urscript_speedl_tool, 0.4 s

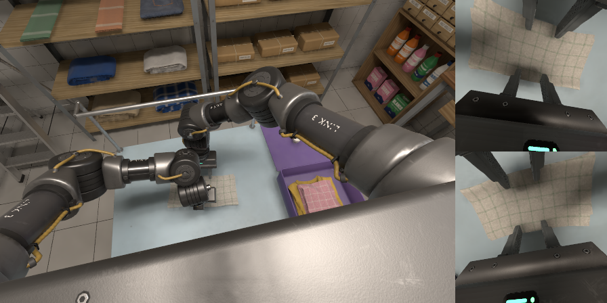R -94 747 323, 1 98 -21, -100 0 -3, 40. L -93 746 231, 0 98 21, 100 -1 4, 40. Base. Head -12 60. Camera 795, 0 87 50, 100 0 0

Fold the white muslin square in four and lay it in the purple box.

speedl(in_tool([-0.006, 0.003, 0.021, 0.00, 0.00, -0.02]), a=5) # right
rq_move(163) # right
speedl(in_tool([-0.005, 0.002, 0.021, 0.01, 0.00, -0.02]), a=5) # left
rq_move(163) # left
set_base([0.000, 0.000, 0.000])
set_head([0.00, 0.00])
